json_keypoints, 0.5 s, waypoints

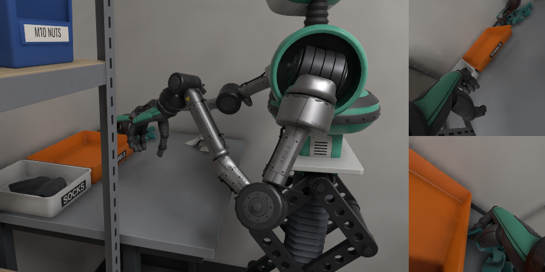R 752 -307 27, 31 -5 -95, 94 -12 31, 0, tips 15 37 125, 20 51 126, 4 54 126, -12 47 121, -28 49 109. L 419 143 167, 5 0 -100, -95 32 -4, 45, tips 15 -17 124, 21 -77 125, 4 -77 125, -12 -77 122, -28 -79 109. Base. Camera 106 942 470, 20 -94 -29, -97 -22 5
{"right": {"points": [714.5, -300.9, 140.9, 742.0, -305.7, 23.8, 761.2, -308.1, 30.1], "thumb": [15.1, 36.9, 125.0], "index": [20.3, 50.9, 125.8], "middle": [4.5, 53.6, 126.4], "ring": [-11.9, 46.8, 120.5], "little": [-27.6, 49.3, 108.8]}, "left": {"points": [413.2, 143.9, 287.2, 388.1, 153.8, 165.9, 449.2, 133.0, 168.8], "thumb": [15.4, -17.1, 124.3], "index": [20.7, -76.6, 125.2], "middle": [4.0, -76.7, 125.1], "ring": [-12.4, -76.8, 121.8], "little": [-27.7, -78.6, 109.2]}, "base": [0.0, 0.0, 0.000]}

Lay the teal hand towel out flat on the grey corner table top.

{"right": {"points": [707.0, -308.7, 207.3, 734.1, -313.4, 90.1, 753.0, -315.8, 96.2], "thumb": [20.1, 77.1, 104.0], "index": [19.2, 28.4, 114.7], "middle": [5.0, 39.9, 119.3], "ring": [-11.5, 44.2, 119.2], "little": [-27.6, 49.2, 108.8]}, "left": {"points": [413.9, 143.4, 287.3, 388.8, 153.3, 166.0, 449.8, 132.6, 168.9], "thumb": [15.3, -17.1, 124.3], "middle": [3.9, -77.1, 125.7]}}
